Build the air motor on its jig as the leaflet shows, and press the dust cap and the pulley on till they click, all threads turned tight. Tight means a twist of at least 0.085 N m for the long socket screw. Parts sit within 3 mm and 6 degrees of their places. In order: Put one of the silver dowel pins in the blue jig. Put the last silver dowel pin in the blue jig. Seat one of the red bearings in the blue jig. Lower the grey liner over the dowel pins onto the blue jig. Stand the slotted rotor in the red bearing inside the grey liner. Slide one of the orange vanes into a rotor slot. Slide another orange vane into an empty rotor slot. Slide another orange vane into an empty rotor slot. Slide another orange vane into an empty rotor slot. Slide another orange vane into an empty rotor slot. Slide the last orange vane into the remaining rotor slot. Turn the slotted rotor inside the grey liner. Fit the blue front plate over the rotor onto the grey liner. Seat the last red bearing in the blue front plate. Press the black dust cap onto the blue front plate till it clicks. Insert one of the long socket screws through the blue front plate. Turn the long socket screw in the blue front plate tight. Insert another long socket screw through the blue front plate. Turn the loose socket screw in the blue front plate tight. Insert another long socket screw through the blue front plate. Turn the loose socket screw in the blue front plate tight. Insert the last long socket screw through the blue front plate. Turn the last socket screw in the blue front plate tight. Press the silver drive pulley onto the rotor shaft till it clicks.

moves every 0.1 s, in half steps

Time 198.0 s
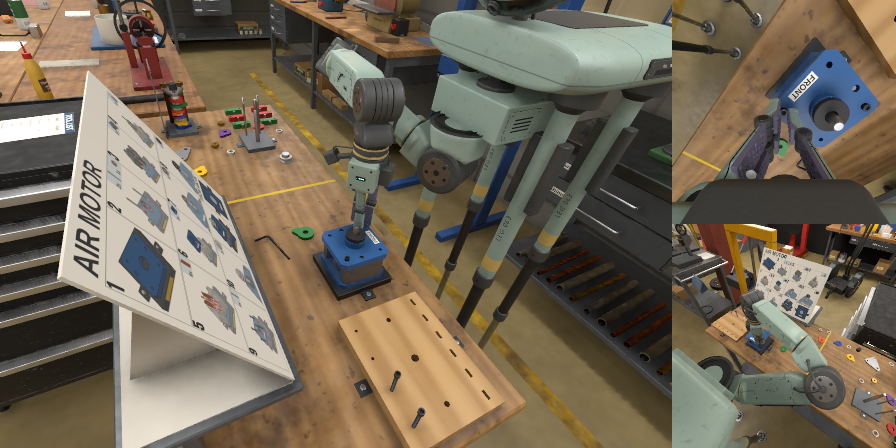C539 R518611390500600500453500412008e504561478

R500500504500616500500e524472510
R501500503502576501500
R499500502502528501500e504496500
hold
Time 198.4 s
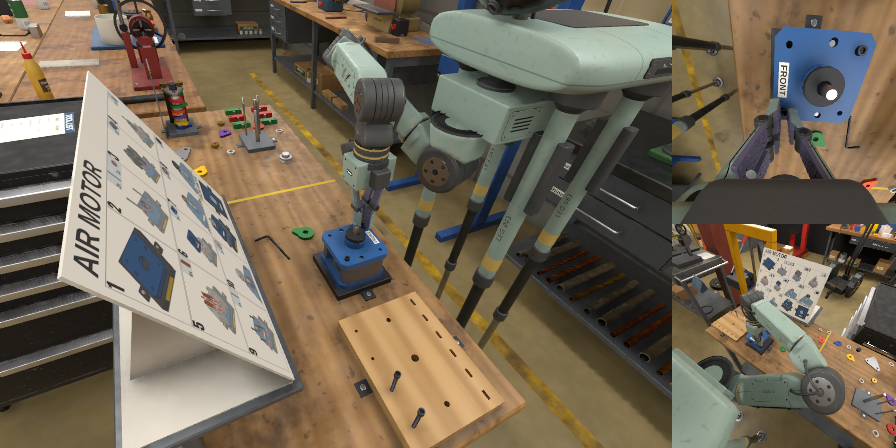C539 R518611390500600500414500450008e507557480

hold
R497500501499498502505
R497498501499492502500
R498500499500454500500
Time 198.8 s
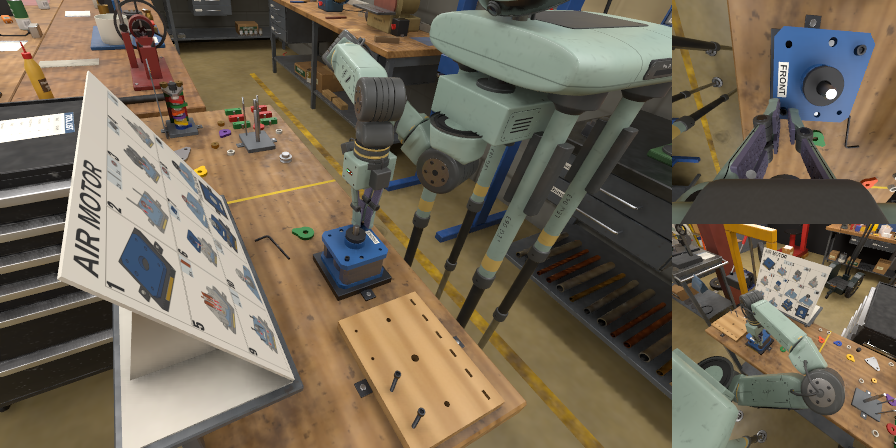C539 R518611390500600500414500448012e507557480

R500502496500410500500
R502502492500386500500e441572471
R503500495500386500500e449566469
R504500497502384501500e466542478
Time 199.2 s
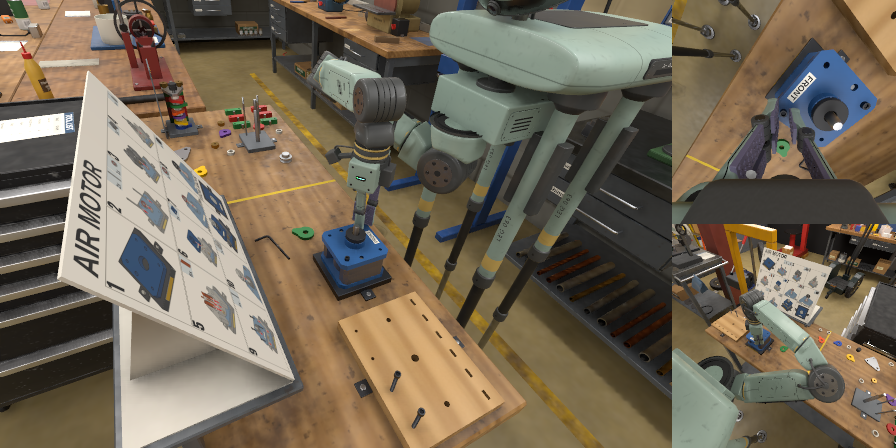C539 R518611389500600499470500405013e497570475

R503502499502386501500e489510490
R503500499500386500500e503494499
R502500501500386500500e504496502
R500500500500384500500e496506498
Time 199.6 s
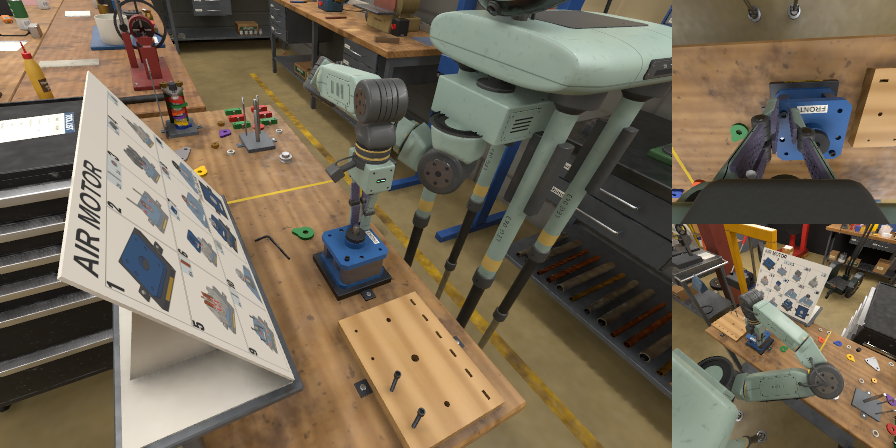C539 R519611389500600500550500413013e496571474

R500500500500386500500e498502499
R500500500500384500500e500500500
R500500500500386500500e502496501
R500500500500384500500e504494502
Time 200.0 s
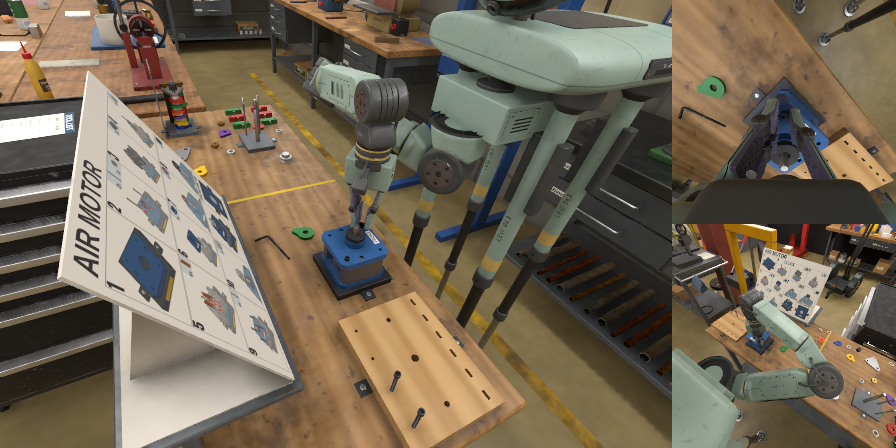C539 R519611389500600500597500478013e496572474

R500500500500384500500e502496501
R500500500500384500500e496506498
R500500500500386500500e498504499
R500500500500386500500e500502500
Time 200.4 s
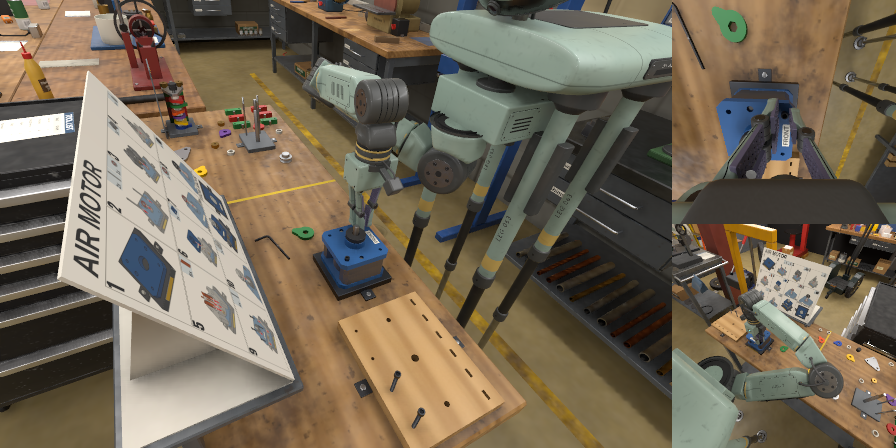C539 R519611389500600500582500557013e496572473

R500498500500384500500e501498503
R500500500500384500500e504494502
R500500500500384500500e502496501
R502500501500386500500e496506498
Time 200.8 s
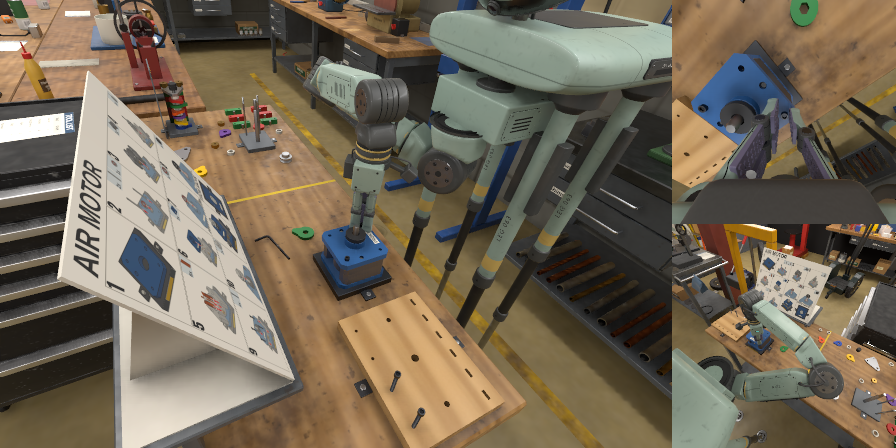C539 R519611389500600500513500599013e496571474

R502500501500386500500e498504499
R503500504500386500500e500504500
R503500504500384500500e504498502
R502500505500386500500e507494508
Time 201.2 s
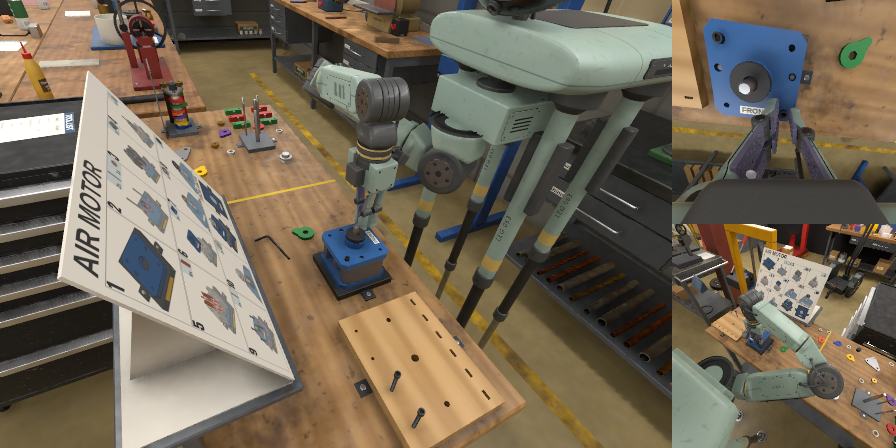C539 R519611389500600500436500577013e496572474

R499500506500392500500e503502506
R500500504500430500500e501504503
R499500502500474500500
hold
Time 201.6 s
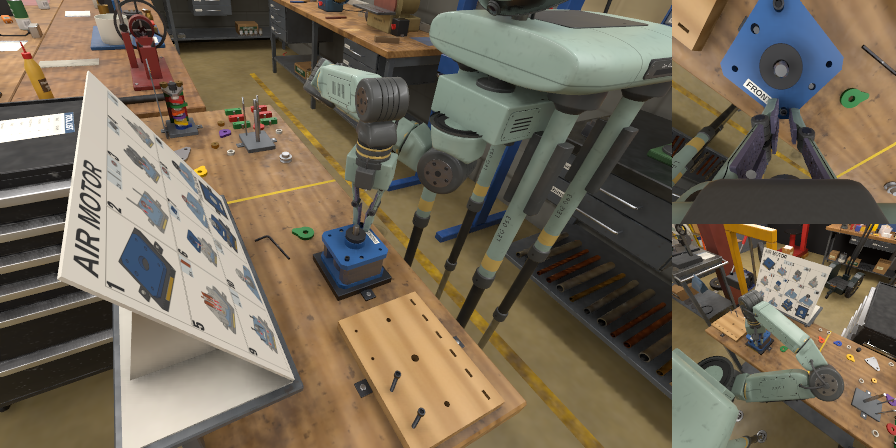C539 R519611390500600500406500535013e496572475

hold
R500500500500508500494
R501500498500520500500
R504500497500560500500
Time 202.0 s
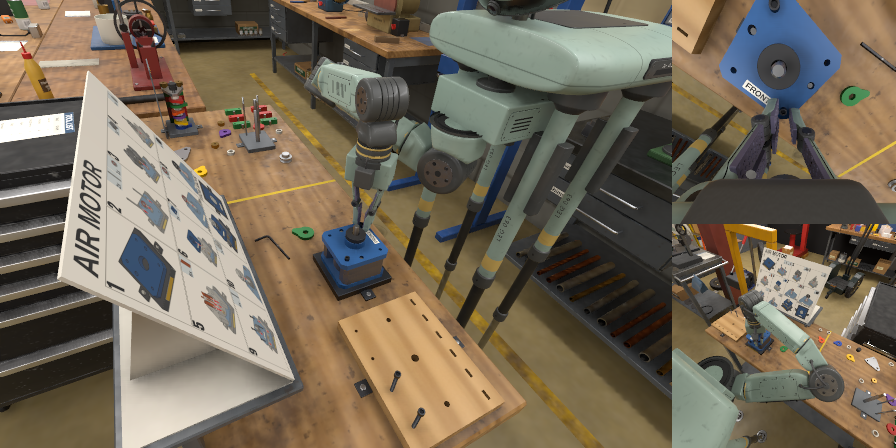C539 R519611390500600500409500541013e497571475

R505500498500598500500e547428518
R505500496500620500500e540438514
R503500495500622500500e513476500
R501500494498622499497e498498495
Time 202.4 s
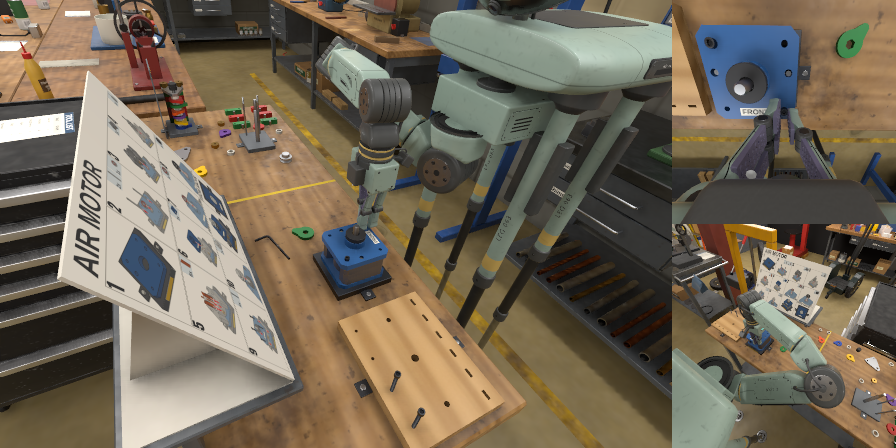C539 R520611389500600500464500593008e503561477

R501500494500622500497e492504494
R499500493500622500500e492504494
R497500492500626500500e490508493
R497500494499624502500e492506494
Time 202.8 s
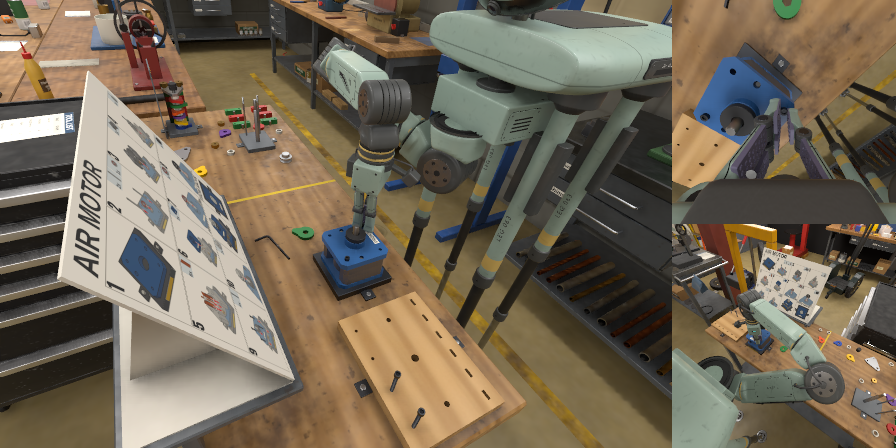C539 R520611388500600501550499587008e502561476

R497500494499622502500e496502498
R494500495497624501500e495506497
R493500496497622501500e496508500
R493500496500624500500e497504501
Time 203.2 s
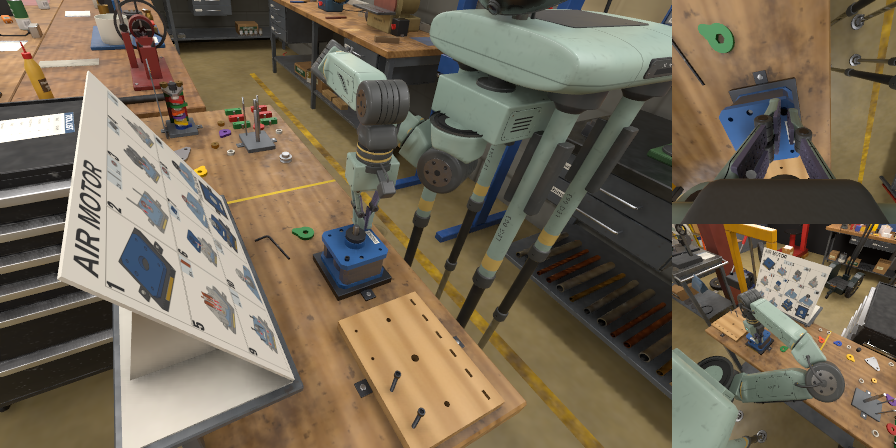C539 R519611388500600500599500516008e501562475

R492500498500624500500e504498502
R493500501499624502500e504498505
R493500501499624502500e503500506
R494500503499622502500e503502506
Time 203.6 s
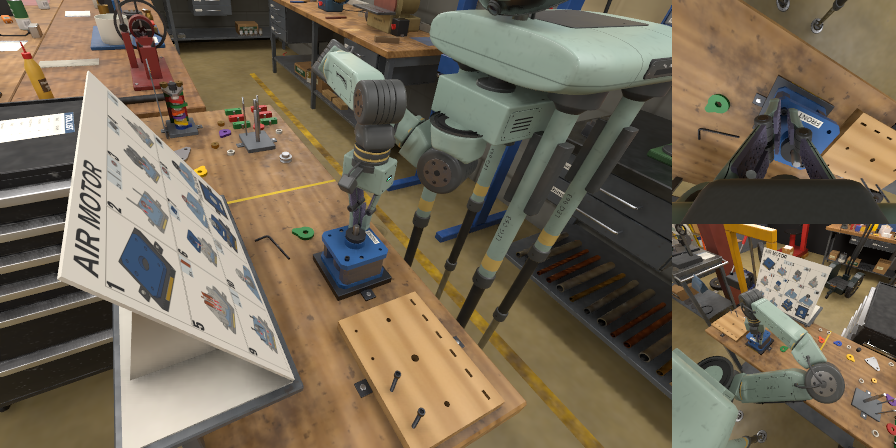C539 R518611388500600500575500433008e501562476

R494500503499622502500e502504505
R495500504499622502500e503502506
R495500504500624500500e503502506
R497500505500624500500e513490509
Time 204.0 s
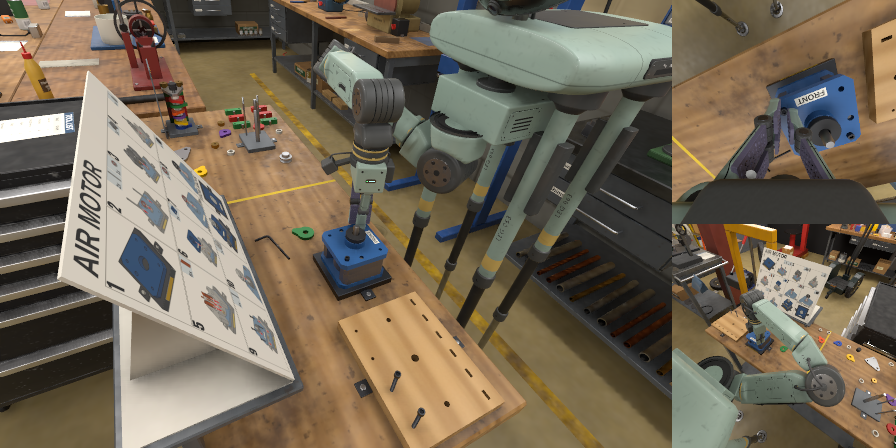C539 R518611389500600500496500400008e502562477

R500500504499624502500e517484511
R500500504499622502500e531466514
R500500504500616500500e526472511
R501500503502574501500e512486504
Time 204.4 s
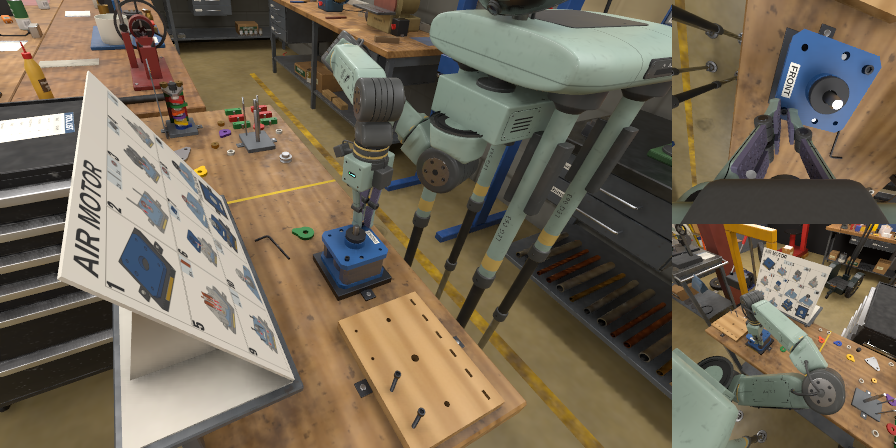C539 R518611390500600500421500439008e507557480

R499500502502528501500
hold
hold
R497500501500498500506
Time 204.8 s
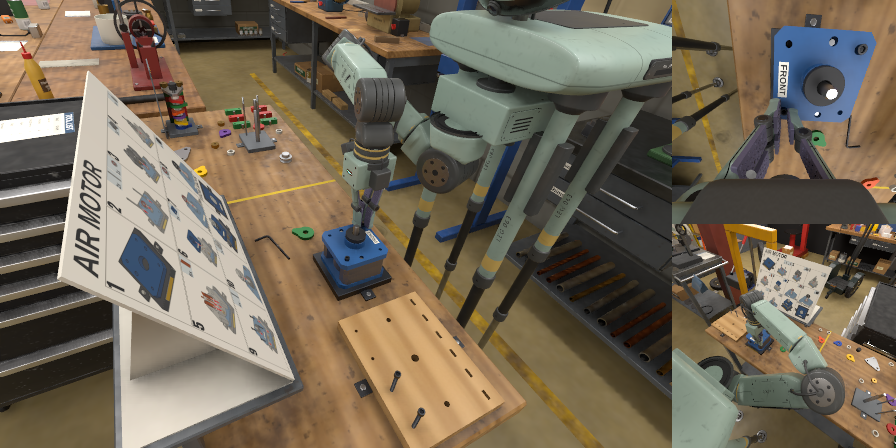C539 R518611390500600500413500450008e507557480

R498498499500492500500
R499500497499454502500
R500502496500410500500
R501502494500388500500e441574471
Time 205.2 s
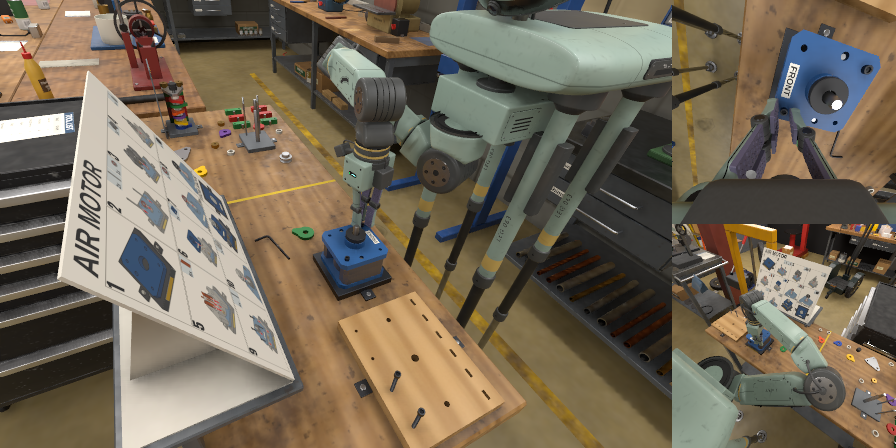C539 R518611390500600500434500425014e503563478

R503500495500386500500e449566469
R504500497500384500500e471540478
R503502499502384501500e489512490
R503500499500384500500e503494499
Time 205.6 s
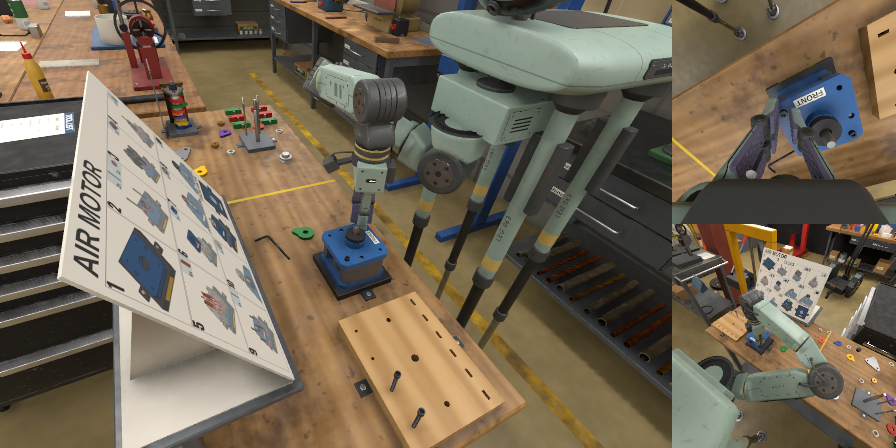C539 R519611389500600500511500401014e496572474

R503500499500386500500e502494501
R500500500500386500500e496506500
R500500500500386500500e498502499
R500500500500384500500e499502502
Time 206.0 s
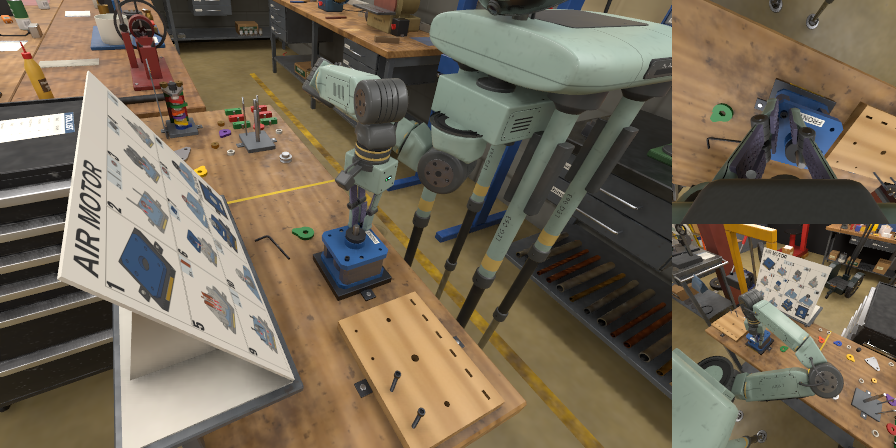C539 R519611389500600500580500441014e496572473

R500500500500386500500e502498501
R500500500500386500500e504494502
R500500500500386500500e502496501
R500500500500386500500e496506500
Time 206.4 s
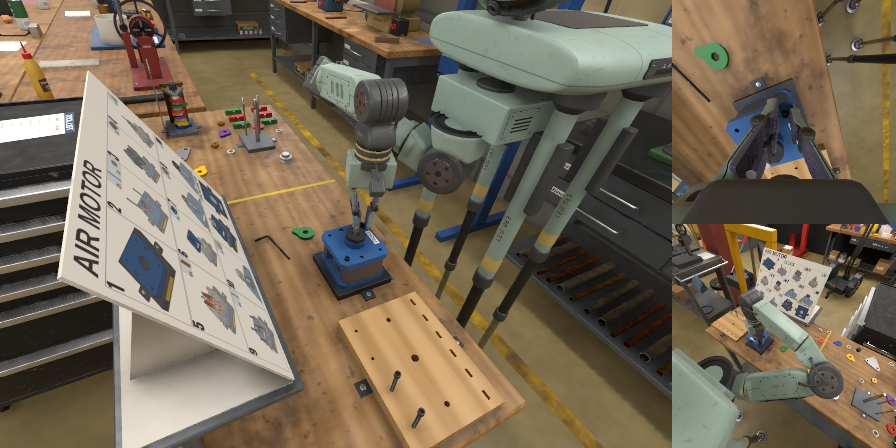C539 R519611389500600500598500518014e496571474

R500500500500382500500e498504499
R500500500500386500500e499502502
R500498500500384500500e501498503
R500500500500386500500e504494502
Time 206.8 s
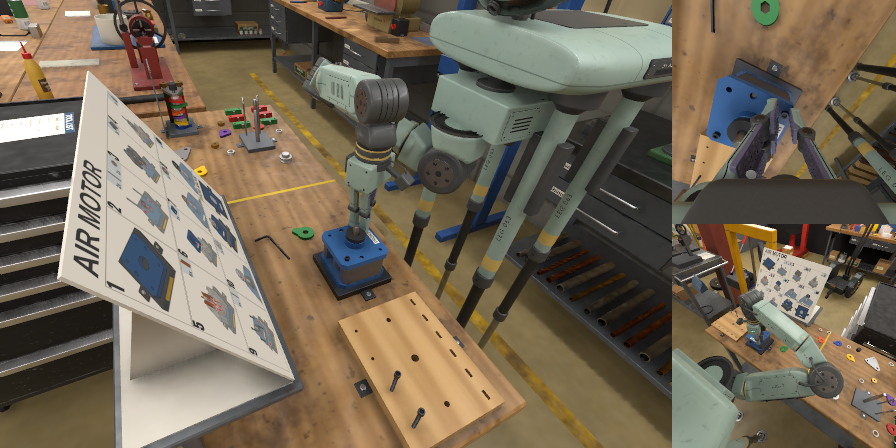C539 R519611389500600500552500585014e496572473

R500500500500384500500e504496502
R502500501500384500500e496506498
R502500501500386500500e497504501
R503500504500384500500e499504502
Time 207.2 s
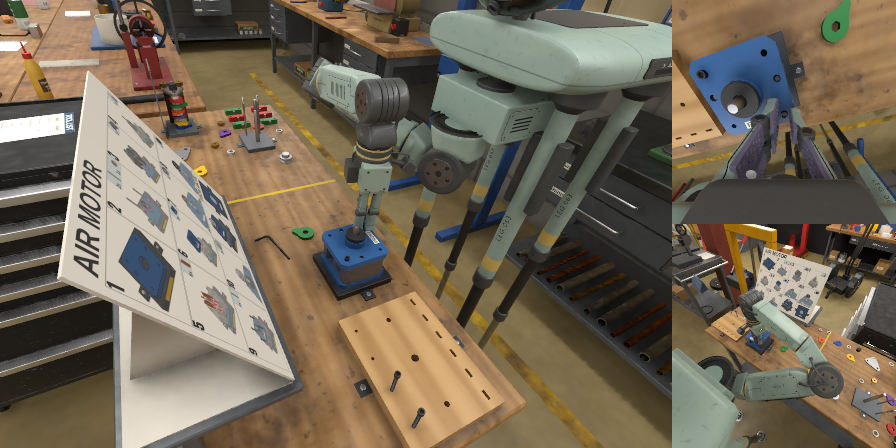C539 R519611389500600500473500596014e496572474

R502500505500384500500e504500502
R502500505500384500500e506496505
R500500504500394500500e503500506
R500500504500432500500
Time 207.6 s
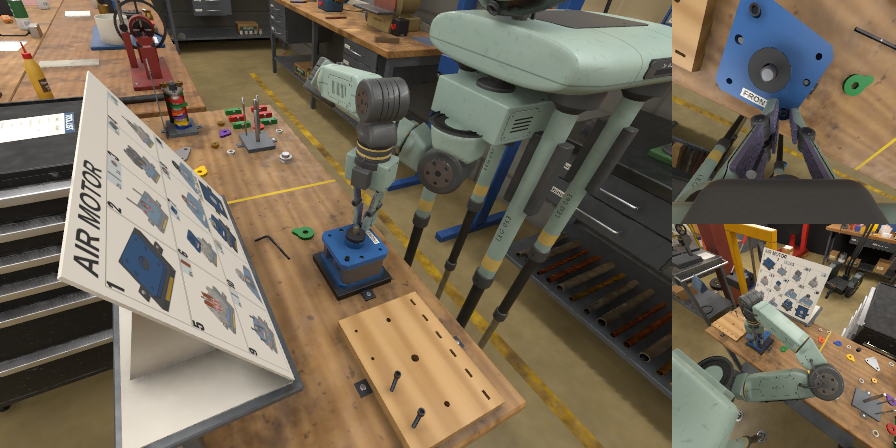C539 R520611390500600500411500546014e496572475

Re500502500
R500500500
hold
R500500500500502500493
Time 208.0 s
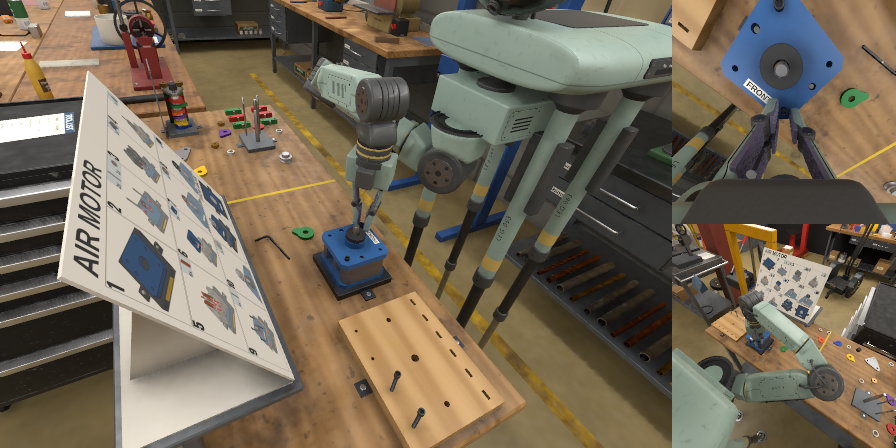C539 R519611390500600500406500535014e496572475

R500500500500506500500
R500500500500520500500
R503500499500558500500
R504500497500598500500e546430520
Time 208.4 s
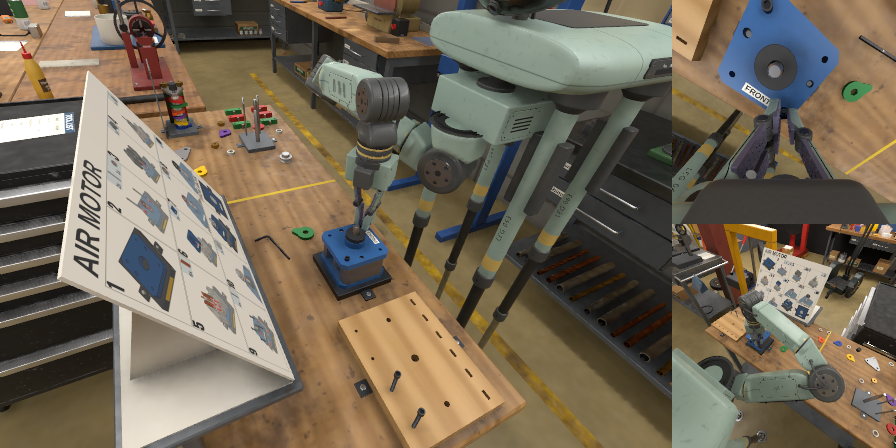C539 R520611390500600500415500552008e498569476

R505500496500620500500e543436513
R503500495500622500497e515474501
R501500494500624500500e499494493
R501500494500624500500e491502491
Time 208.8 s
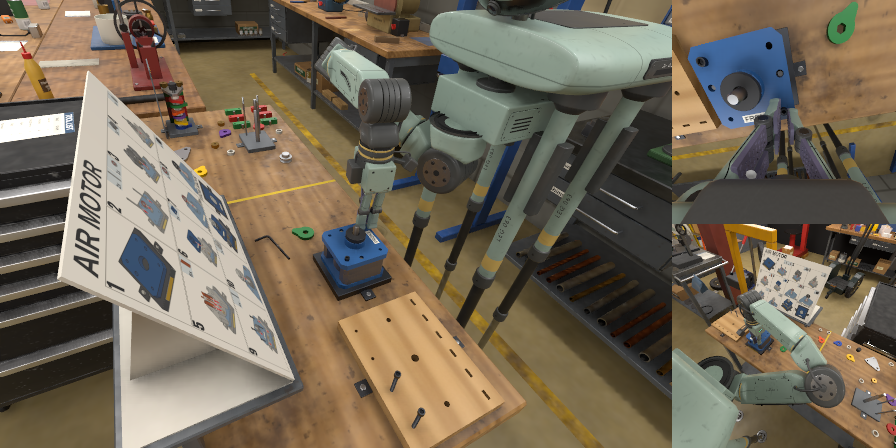C539 R520611389500600500485500599008e503561477

R499500493500624500500e493502492
R497500492500622500500e491506491
R497500494500622500500e492506494
R497500494499626502500e496502495
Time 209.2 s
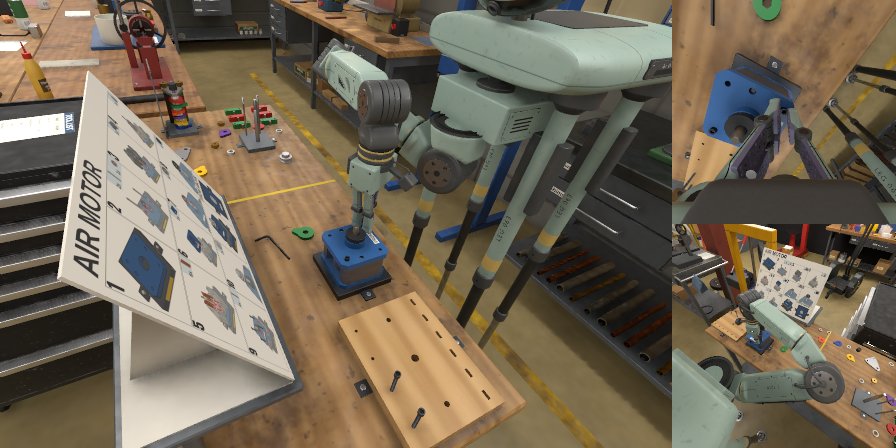C539 R520611388500600501567499574008e501562476

R494500495499626502500e495506497
R493500496499624502500e495508497
R493500496498624499500e497504501
R492500498498624499500e503500504
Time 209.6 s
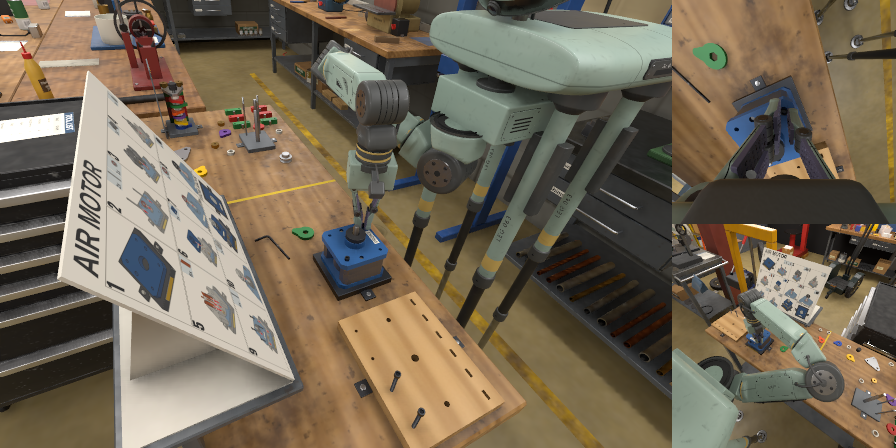C539 R519611388500600501600500493008e501562475

R493500501499622502500e506496505
R493500501499622502500e506498505
R493500501499624502500e503500506
R494500503500626500500e502504505
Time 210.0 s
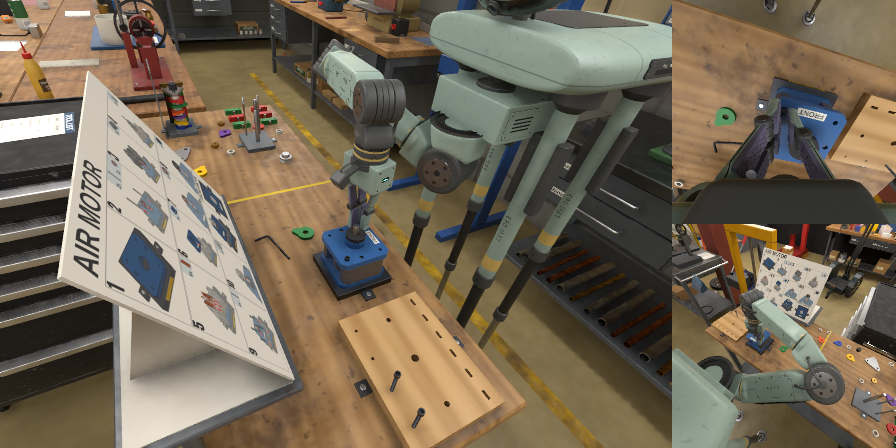C539 R518611388500600500558500418008e502562476

R495500504500622500500e502504505
R495500504499624502500e503502506
R497500505499624502500e507498508
R499500506499626502500e517486511
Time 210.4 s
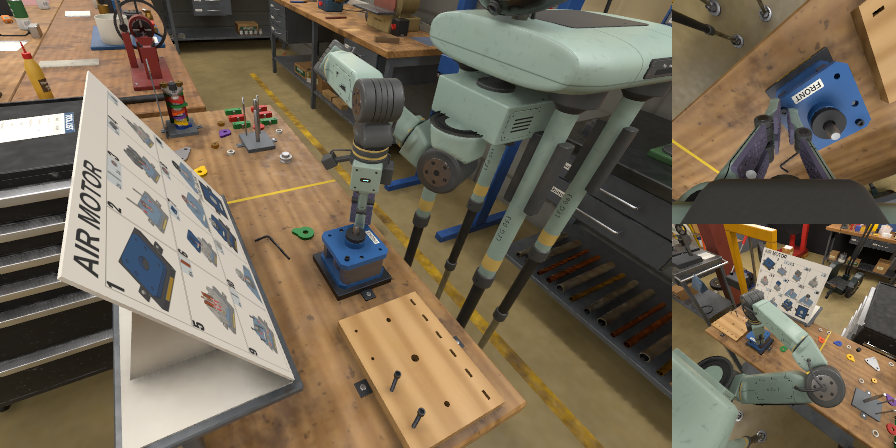C539 R518611389500600500485500401008e503562478

R500500504500622500500e532462512
R500500504502618501500e528466510
R501500503502574501500
R499500502500530500500
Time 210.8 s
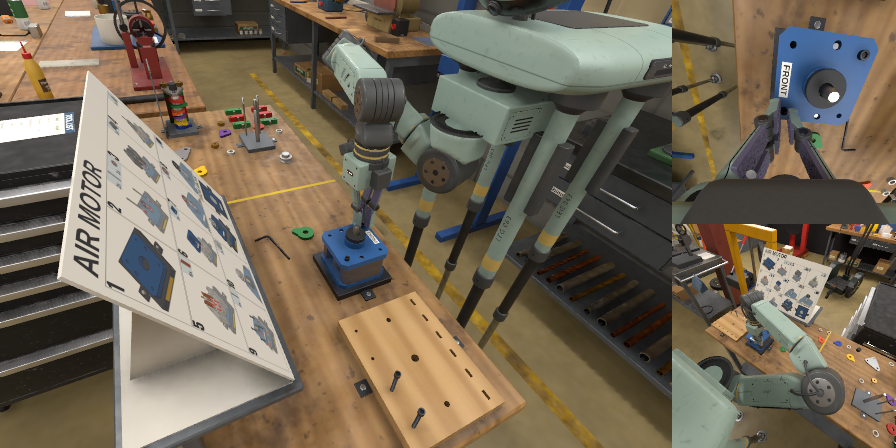C539 R518611390500600500415500447008e507557480

hold
hold
R497498501502500501506
R497498501501492503500e490508497
